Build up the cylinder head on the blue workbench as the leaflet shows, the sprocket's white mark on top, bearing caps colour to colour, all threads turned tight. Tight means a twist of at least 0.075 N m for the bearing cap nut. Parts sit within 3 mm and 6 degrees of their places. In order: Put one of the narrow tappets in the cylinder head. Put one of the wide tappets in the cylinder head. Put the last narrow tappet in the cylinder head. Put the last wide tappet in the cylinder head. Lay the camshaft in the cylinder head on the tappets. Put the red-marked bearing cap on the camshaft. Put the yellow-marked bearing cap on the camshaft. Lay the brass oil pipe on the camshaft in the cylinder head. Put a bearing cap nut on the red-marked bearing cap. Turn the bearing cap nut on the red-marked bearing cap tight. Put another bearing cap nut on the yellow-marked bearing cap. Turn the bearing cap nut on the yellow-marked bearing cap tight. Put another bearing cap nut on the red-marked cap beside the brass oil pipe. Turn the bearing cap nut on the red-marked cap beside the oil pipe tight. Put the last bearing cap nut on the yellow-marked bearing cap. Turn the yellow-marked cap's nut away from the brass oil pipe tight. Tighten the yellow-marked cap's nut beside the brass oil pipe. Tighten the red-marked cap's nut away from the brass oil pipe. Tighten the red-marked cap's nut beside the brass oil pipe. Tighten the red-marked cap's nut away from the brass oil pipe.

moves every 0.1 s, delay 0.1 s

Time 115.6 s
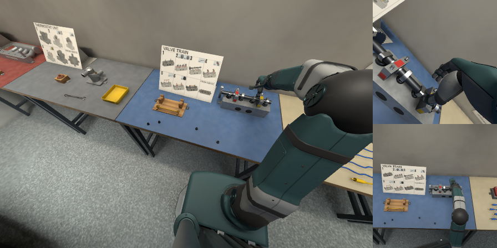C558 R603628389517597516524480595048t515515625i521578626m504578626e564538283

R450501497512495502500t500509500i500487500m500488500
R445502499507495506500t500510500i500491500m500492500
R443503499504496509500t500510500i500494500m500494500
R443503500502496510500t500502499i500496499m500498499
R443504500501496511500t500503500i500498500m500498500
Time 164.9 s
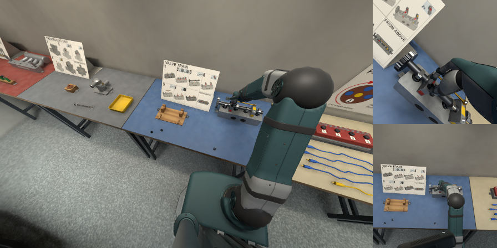C558 R579661393500600500522500597000t507539624i524554625m506544570e562549302

Rt509508497
Rt510509497i496492496
Rt510510496i497492496
Ri497491496
Rt509512496i498490496
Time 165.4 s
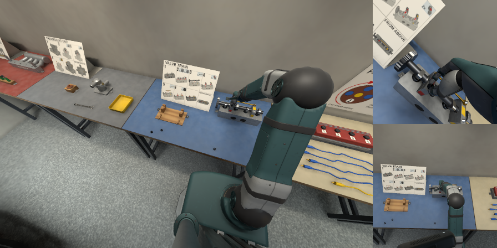C558 R579661393500600500522500597000t511536625i520557625m506544570e562549302

hold
Rt504500500i498501500
Rt503497500i499504500
Rt502496500i499505500
Rt498497500i501503500
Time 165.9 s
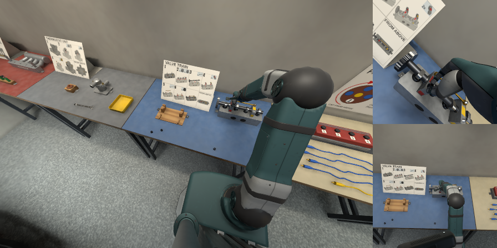C558 R579661393500600500522500597003t516534625i516560625m506544570e562549302

Rt493499500i506501500
Rt489503500i510497500
Rt489505500i510495500
Rt494507499i505494499
Rt502509499i499492498
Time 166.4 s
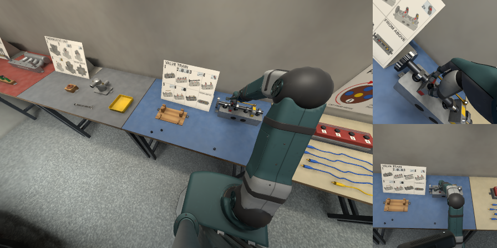C558 R579661393500600500522500597004t506533625i526560626m506544570e562549302

Rt508511498i495489497
Rt509511498i495489497
Rt510507499i497493498
Ri497494498
Rt510507498i496493497
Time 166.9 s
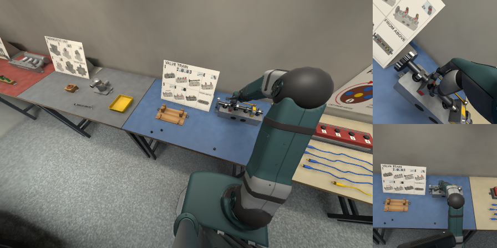C558 R579661393500600500522500597000t507539624i524554625m506544570e562549302

R500501500t510508497
Rt510509496i496492496
Rt510511496i497491496
Ri497490496
Rt508512496
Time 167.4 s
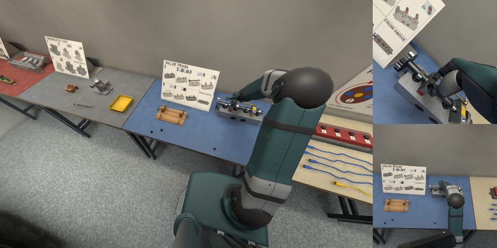C558 R579661393500600500522500597000t512535624i519557625m506544570e562549302

hold
Rt503498500i500503500
Rt502495500i500505500
Rt500496500
Rt495498500i504502500
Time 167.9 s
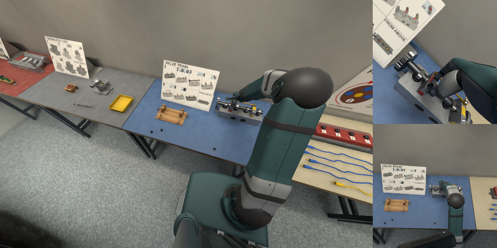C558 R579662393500600500522500597004t517533625i516560625m506544570e562549302

Rt490502500i509499500
Rt488505500i511496500
Rt492506500i507495500
Rt499508499i501493499
Rt506510498i496490497
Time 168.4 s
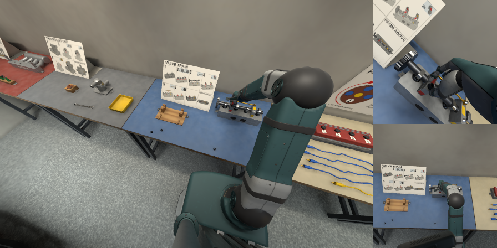C558 R579662393500600500522500597002t505535625i527559626m506544570e562549302

Rt509511498i494488496
Rt510507499i496493498
hold
Rt510507498i498493497
Ri497492496
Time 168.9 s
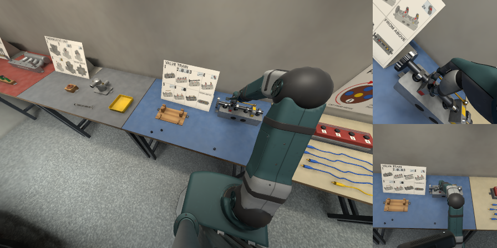C558 R579662393500600500522500597000t508538625i523555625m506544570e562549302

Rt509509497i496492496
Rt510510496i496491496
hold
Rt509512496i499490496
hold
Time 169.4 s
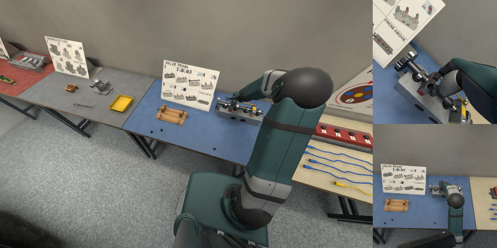C558 R579662393500600500522500597000t512535624i518557625m506544570e562549302

Rt503499500i498502500
Rt502496500i498505500
Rt502496500
Rt497497500i502503500
Rt492500500i507500500
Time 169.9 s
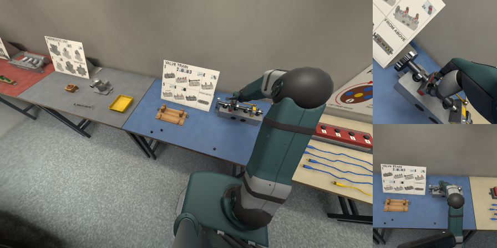C558 R579662393500600500522500597006t516532625i515561625m506544570e562549302

Rt488504500i510497500
Rt490506500i510495500
Rt496507499i504494499
Rt504509499i498491498
Rt509511498i495488497
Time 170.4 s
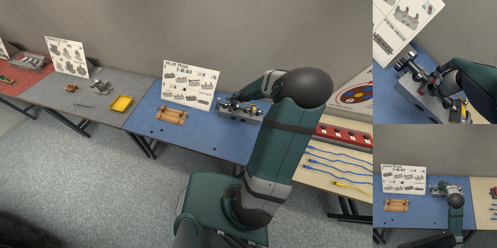C558 R579662393500600500522500597000t504536625i527558625m506544570e562549302

Rt511507499i496492498
hold
Ri496493497
Rt509508498
Rt509509497i496492497
